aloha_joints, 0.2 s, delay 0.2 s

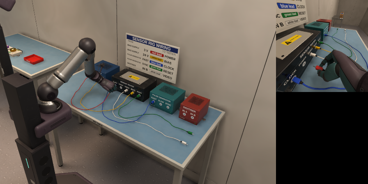R joints 16 51 34 107 77 -62 6, 598 -30 71, 55 2 -83, 4 -100 0, 2, tips 15 34 124, 16 57 125, 6 45 63, -10 43 56, -22 42 51. Torso joints 759. Base. Camera -628 -1135 1077, 69 49 -53, 60 -80 3
[0.279, 0.886, 0.590, 1.869, 1.339, -1.082, 0.099, 0.02, 0.015, 0.034, 0.124, 0.016, 0.057, 0.125, 0.006, 0.045, 0.063, -0.010, 0.043, 0.056, -0.022, 0.042, 0.051, 0.759, 0.000, 0.000, 0.000]

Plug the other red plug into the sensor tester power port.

[0.269, 0.951, 0.570, 1.764, 1.314, -1.041, 0.036, 0.00, 0.017, 0.044, 0.121, 0.018, 0.047, 0.121, 0.006, 0.045, 0.063, -0.010, 0.043, 0.056, -0.022, 0.042, 0.051, 0.759, 0.000, 0.000, 0.000]
